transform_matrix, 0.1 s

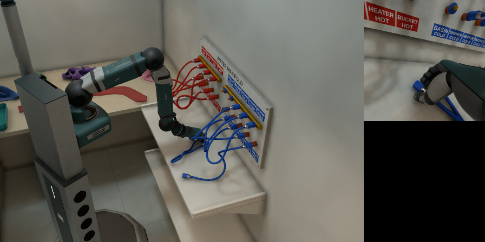R 554 -230 798, 46 17 -87, 53 -84 12, 32, tips 15 23 124, 21 70 126, 4 70 125. Base. Camera -602 -1246 2046, 58 56 -59, 70 -72 0
matrix: 0.712 0.534 0.457 0.554 0.520 -0.837 0.168 -0.230 0.472 0.118 -0.874 0.798; gripper: 0.032; thumb: 0.015 0.023 0.124; index: 0.021 0.070 0.126; middle: 0.004 0.070 0.125
base: 0.000 0.000 0.000

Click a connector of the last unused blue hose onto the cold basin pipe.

matrix: 0.711 0.534 0.457 0.554 0.520 -0.837 0.169 -0.230 0.473 0.118 -0.873 0.798; gripper: 0.006; thumb: 0.014 0.041 0.123; index: 0.021 0.058 0.126; middle: 0.004 0.057 0.125
